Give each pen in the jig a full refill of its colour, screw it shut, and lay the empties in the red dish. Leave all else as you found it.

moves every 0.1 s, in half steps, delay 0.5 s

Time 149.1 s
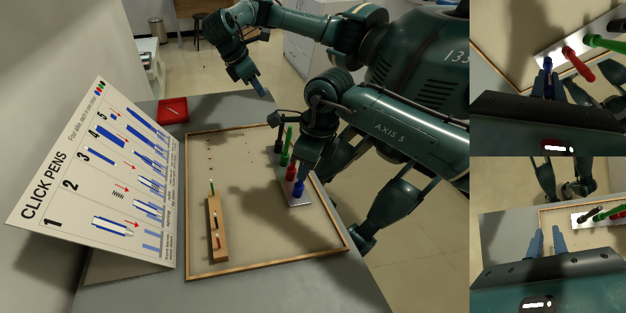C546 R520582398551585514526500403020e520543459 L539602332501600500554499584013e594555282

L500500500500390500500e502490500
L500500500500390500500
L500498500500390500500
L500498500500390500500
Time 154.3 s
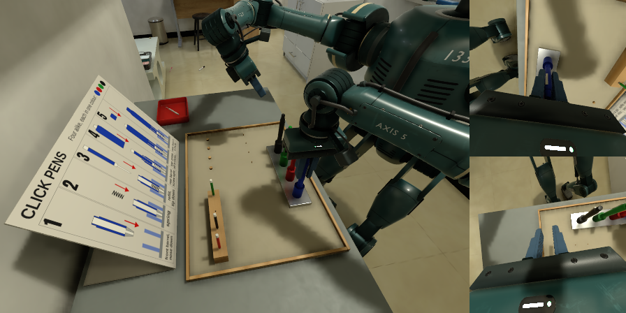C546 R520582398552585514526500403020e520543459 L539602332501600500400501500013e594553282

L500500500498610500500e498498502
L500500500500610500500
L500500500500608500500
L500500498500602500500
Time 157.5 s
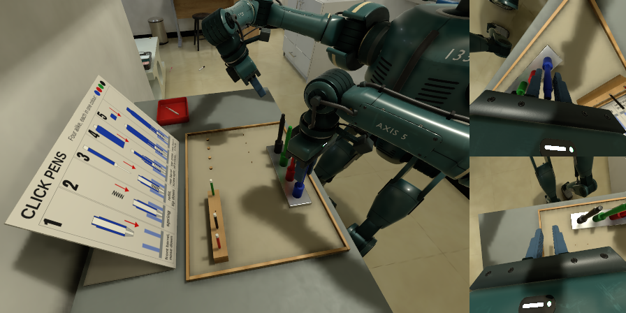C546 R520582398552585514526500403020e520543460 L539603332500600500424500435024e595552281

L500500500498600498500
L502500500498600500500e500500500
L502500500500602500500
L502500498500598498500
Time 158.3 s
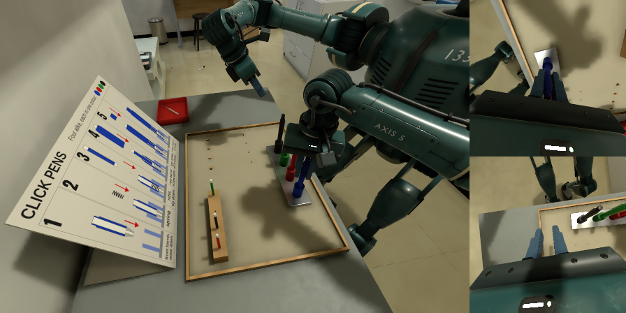C546 R519582398552585514526500403020e520543460 L539603332500600500408500540015e594554282

L500500498500568498500
L500500498500568498500
L500500498498568500500
L500500498498564500500
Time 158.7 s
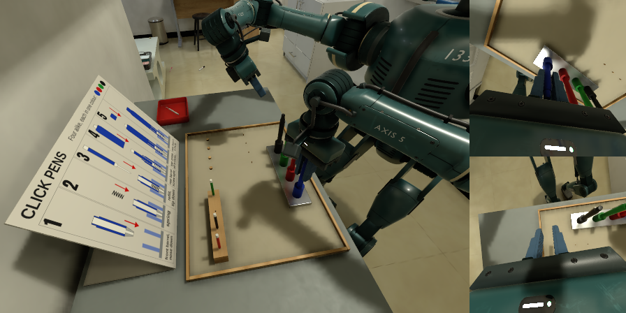C546 R520582398552585514526500403020e520543459 L539603332500600501452500588015e594554282

L500500498500550500500
L500500498500534500500
L500500500500492500500
hold
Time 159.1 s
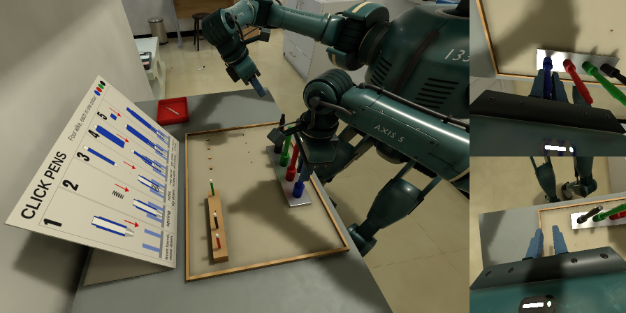C546 R520582398552585514526500403020e520543460 L539603332501600501502499600015e594555282

hold
hold
hold
L500500500500500500514
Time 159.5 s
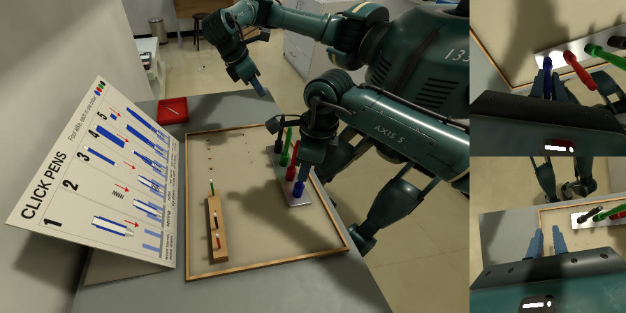C546 R520582398552585514526500403020e520543460 L539603332501600500539499592015e594556282

L500500500500500500512
hold
hold
L500494500500502500500
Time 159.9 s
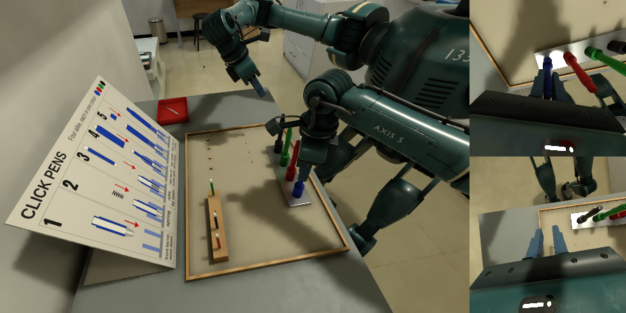C546 R520582398552585514526500403020e520543460 L539603332501600500531499595015e594556282

L500468500500506500500
L500440502500510500500
L500420504500514502500
L498416514500516502500
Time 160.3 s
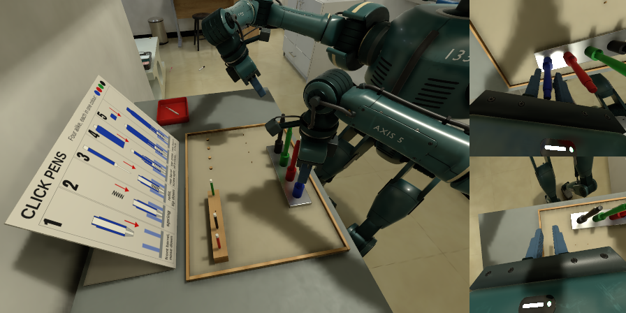C546 R520582398552585514526500403020e520543460 L539603332501600500531499595027e594556282

L493446542500518500500e477464534
L489482566500518498500e467478547
L489500558500512500500
L493502534500506500500
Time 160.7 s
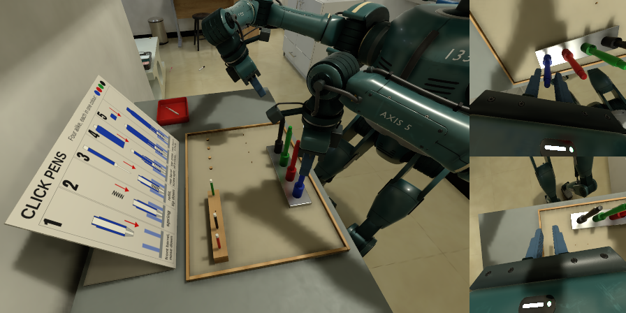C546 R520582398552585514526500403020e520543460 L539594332500600500536500593027e594553282

L498502516
L500502508500502500500
hold
hold
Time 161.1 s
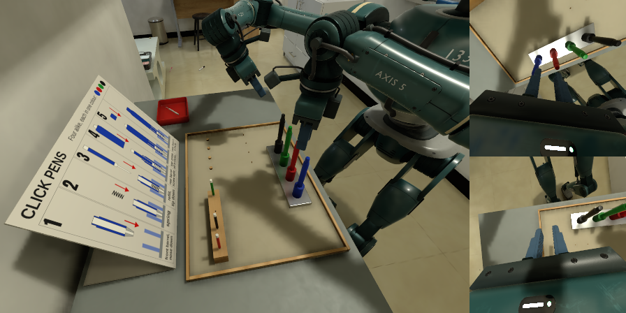C546 R519582399552585514526500403020e520543459 L537584342500600500547500588027e590545289

hold
hold
hold
L500520500500504500500
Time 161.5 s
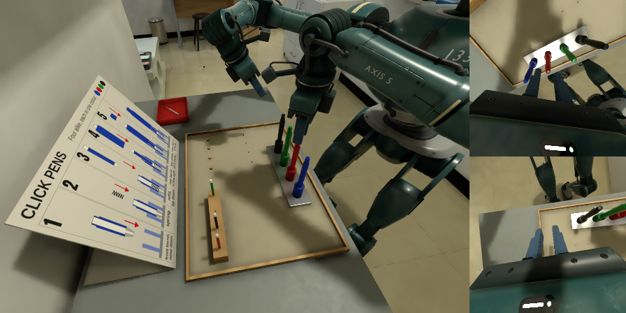C546 R520582398552585514526500403020e520543459 L537585345500600500549500587027e587545292

L498542500500510500500
L498562500500514500500
L498570502500516502500
L500560500500514500500
L500544500500510500500
L500522500500506500500
hold
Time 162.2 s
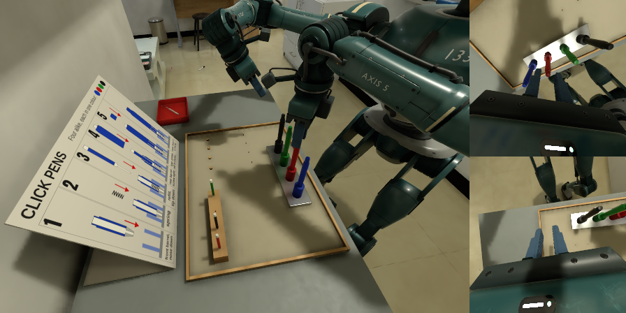C546 R520582398551585514526500403020e520543460 L537589346500600500552500585027e587548292

L500500500
hold
L500500500500498500482
L500500500500494500500
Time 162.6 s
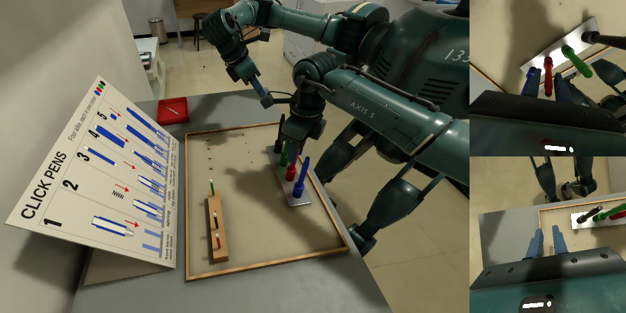C546 R519582398552585514526500403020e520543460 L537602346500600500561500579027e587555291

L500500500500484500500
L500500500500448500500e502492498
L500498500500410502500
L500498500500394502500
L498498500500390500494
